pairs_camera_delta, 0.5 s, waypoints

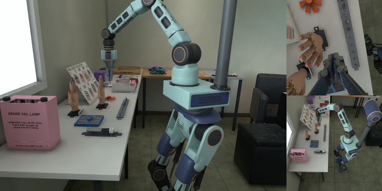R -222 -117 1362, -1 96 27, 100 2 -2, 0. Base. Camera 1255, 1 -96 -27

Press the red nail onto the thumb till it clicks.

position x=-63 y=-10 z=-30 rotation rx=-0.4 ry=+0.0 rz=+0.0 grip=-1 | base forward=+0 left=+0 turn_left=+0.0
